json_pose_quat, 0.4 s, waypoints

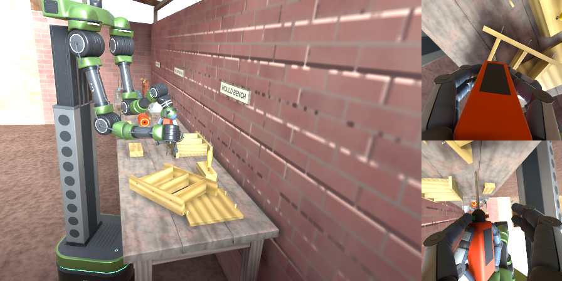R 445 -143 269, -55 68 -48, -78 -62 1, 70, tips 0 -44 146, 12 42 147, -12 43 147. L 445 -100 297, -6 -2 -100, 95 -31 -5, 35, tips 0 30 144, 12 -22 145, -12 -23 146. Base. Camera 723 -1503 745, -2 95 -31, 100 5 8
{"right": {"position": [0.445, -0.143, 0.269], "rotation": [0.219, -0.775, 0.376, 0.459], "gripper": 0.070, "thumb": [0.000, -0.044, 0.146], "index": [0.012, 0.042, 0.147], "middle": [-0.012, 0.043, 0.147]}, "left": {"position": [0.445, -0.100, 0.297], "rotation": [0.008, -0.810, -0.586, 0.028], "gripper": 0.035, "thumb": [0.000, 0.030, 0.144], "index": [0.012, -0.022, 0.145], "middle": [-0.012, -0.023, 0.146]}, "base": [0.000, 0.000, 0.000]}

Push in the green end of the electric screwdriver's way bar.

{"right": {"position": [0.440, -0.141, 0.269], "rotation": [0.219, -0.775, 0.375, 0.459], "index": [0.012, 0.043, 0.147]}, "left": {"position": [0.444, -0.100, 0.298], "rotation": [0.007, -0.810, -0.585, 0.028], "gripper": 0.021, "thumb": [0.000, -0.005, 0.130], "index": [0.012, 0.002, 0.136], "middle": [-0.012, 0.003, 0.136]}}
